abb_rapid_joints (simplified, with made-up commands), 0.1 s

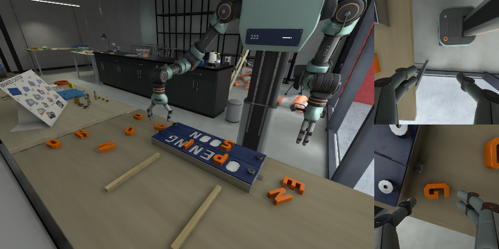R joints -6 39 93 38 -86 73, 391 -452 68, 1 -1 -100, 33 -94 2, 80, tips 0 -49 145, 12 48 146, -12 48 147. L joints -28 -3 131 -3 -103 -8, 262 229 106, 0 0 -100, -99 10 0, 77, tips 0 48 145, 12 -46 147, -12 -46 146. Torso joints 906. Base. Camera 1060 97 479, -77 -43 -46, -50 87 3
T_ROB_R: MoveAbsJ [-5.8,39.1,93.2,38.0,-86.2,72.7], v10, fine, tool0;
T_ROB_R: g_MoveTo 79.8;
T_ROB_R: Set_thumb [0.0,-48.8,145.3];
T_ROB_R: Set_index [11.5,48.3,146.1];
T_ROB_R: Set_middle [-11.5,47.8,146.6];
T_ROB_L: MoveAbsJ [-27.7,-3.2,130.8,-2.8,-103.0,-7.9], v10, fine, tool0;
T_ROB_L: g_MoveTo 77.0;
T_ROB_L: Set_thumb [0.0,47.9,145.0];
T_ROB_L: Set_index [11.5,-46.2,146.5];
T_ROB_L: Set_middle [-11.5,-46.3,146.4];
Set_torso [906.4];
Set_base [0.0,0.0,0.0];

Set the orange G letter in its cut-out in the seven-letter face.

T_ROB_R: MoveAbsJ [-5.4,37.5,90.9,36.6,-84.8,71.3], v100, fine, tool0;
T_ROB_R: g_MoveTo 80.2;
T_ROB_R: Set_thumb [0.0,-49.7,145.2];
T_ROB_R: Set_index [11.5,48.6,146.1];
T_ROB_R: Set_middle [-11.5,47.9,146.5];
T_ROB_L: g_MoveTo 77.6;
T_ROB_L: Set_thumb [0.0,48.5,145.0];
T_ROB_L: Set_index [11.5,-47.3,146.4];
T_ROB_L: Set_middle [-11.5,-46.6,146.4];
